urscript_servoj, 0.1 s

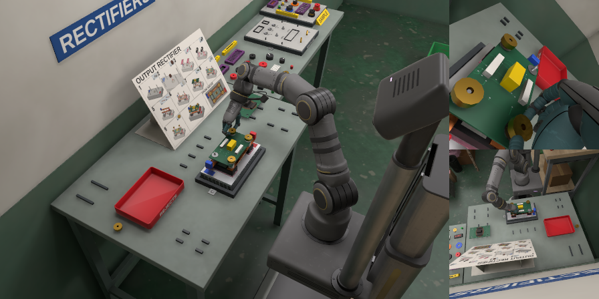R joints 35 28 9 80 31 84 -113, 468 -117 103, 0 -1 -100, 19 98 -1, 11, tips 14 22 90, 14 55 92, 6 36 57. Torso joints 420. Base. Camera -10 775 1032, 35 -61 -71, -87 -49 0
servoj([0.6173, 0.4942, 0.1541, 1.3987, 0.5365, 1.4734, -1.9708])
rq_move(219)
set_thumb([0.014, 0.022, 0.090])
set_index([0.014, 0.055, 0.092])
set_middle([0.006, 0.036, 0.057])
set_torso([0.420])
set_base([0.000, 0.000, 0.0000])

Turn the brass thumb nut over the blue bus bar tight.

servoj([0.6118, 0.2349, 0.0919, 1.7635, 0.6979, 1.0393, -1.5909])
rq_move(255)
set_thumb([0.015, 0.029, 0.088])
set_index([0.016, 0.045, 0.088])
set_middle([0.006, 0.036, 0.056])
